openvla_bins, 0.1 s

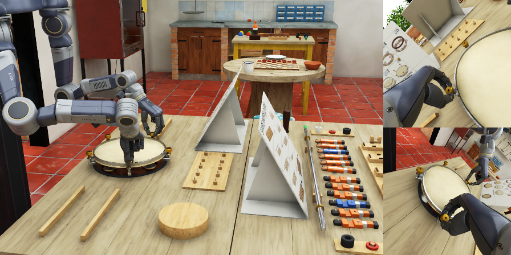R -215 114 1451, 1 95 33, -6 -32 94, 13, tips 15 32 124, 24 61 125, 6 60 125, -10 40 59, -21 40 54. L -159 19 1718, 0 94 33, -94 -11 32, 13, tips 16 -32 124, 23 -61 125, 6 -60 125, -9 -40 59, -21 -40 54. Base. Camera 654, -1 -94 -33

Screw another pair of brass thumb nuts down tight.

128 128 128 127 164 141 0 128 127 128 128 128 128 128 129 128 128 128 127 128 128 128 128 128 128 129 165 141 1 128 128 128 128 128 128 128 128 128 128 128 128 128 127 127 128 128 128
